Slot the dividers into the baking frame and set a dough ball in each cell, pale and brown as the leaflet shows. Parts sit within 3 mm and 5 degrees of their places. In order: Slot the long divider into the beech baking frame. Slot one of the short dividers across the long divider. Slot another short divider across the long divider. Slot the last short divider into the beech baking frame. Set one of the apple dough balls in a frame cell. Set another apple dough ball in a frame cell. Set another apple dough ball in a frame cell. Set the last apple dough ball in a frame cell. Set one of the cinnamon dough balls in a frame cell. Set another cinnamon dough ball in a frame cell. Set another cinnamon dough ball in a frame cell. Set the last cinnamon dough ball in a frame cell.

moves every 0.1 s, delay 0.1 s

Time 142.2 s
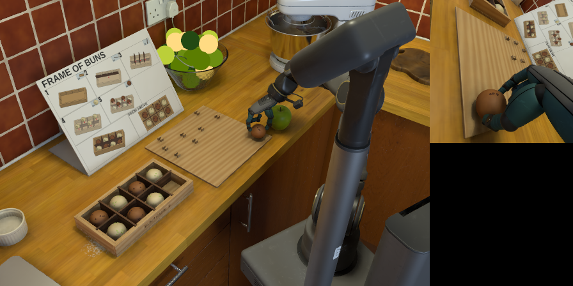C539 R535717538500600500401500488025t513513604i513565605m505536559e584646474

R460476463
R452488455
R448496451
R446499450
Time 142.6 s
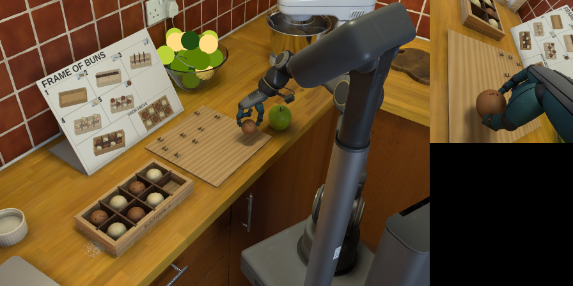C539 R525708529500600500401500488024t513513604i513564605m505536557e580640466

R445500449t500505499i501494499m500501499
R446500450
R446500450
R446500450
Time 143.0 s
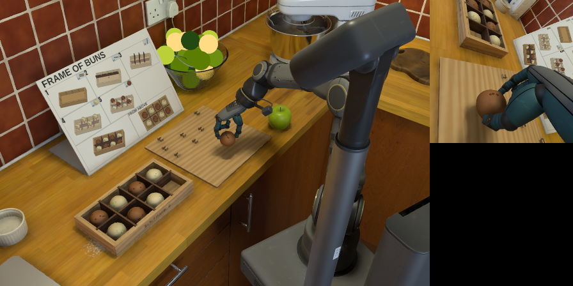C539 R508708513500600500401500488024t513513604i513564605m505537557e574635458

R446500449
R446500449
R446499450
R447500450
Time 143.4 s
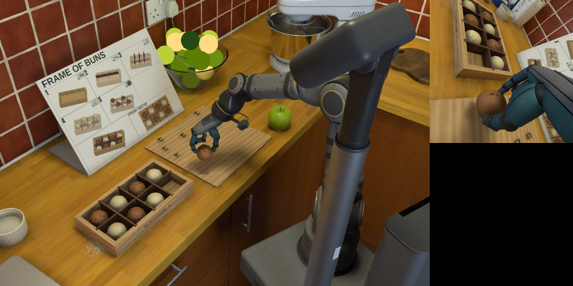C539 R493708500500600500401500488024t513514604i513563605m505537556e569634452

R449501452
R458506460
R469510471
R482509483
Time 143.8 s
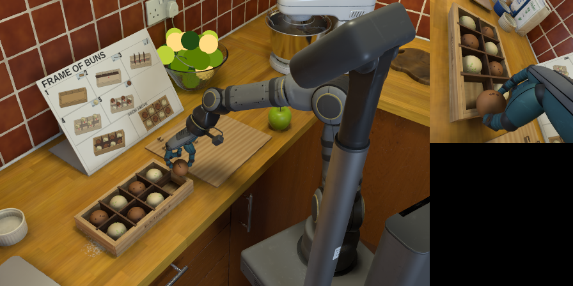C539 R476708483500600500401500488024t513514604i513563605m505537556e564634452

R491506492
hold
hold
hold
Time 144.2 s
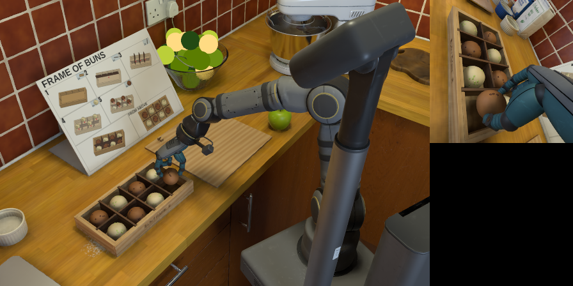C539 R471711478500600500401500488024t513514604i513563605m505537556e562635454

hold
hold
hold
R501499502
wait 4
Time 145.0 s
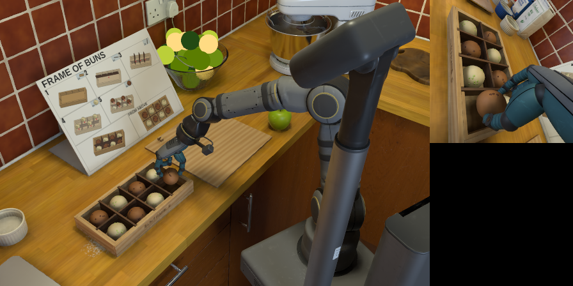C539 R471711479500600500401500488024t513514604i513563605m505537556e562635454

R501507500
R500515500
R500522500
R500525500
R500522500
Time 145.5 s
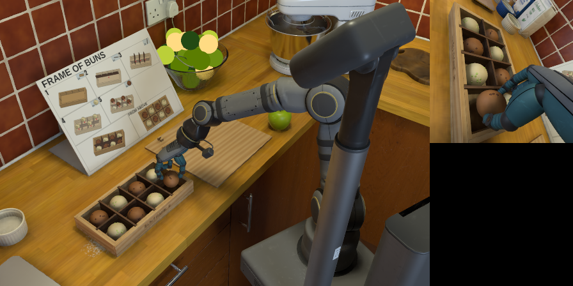C539 R471714479500600500401500488024t513514604i513563605m505537556e562635456

R501519500t501504500i500497500
Rt500501500i500499500
Rt500499500i500501500
Rt500498500i500501500
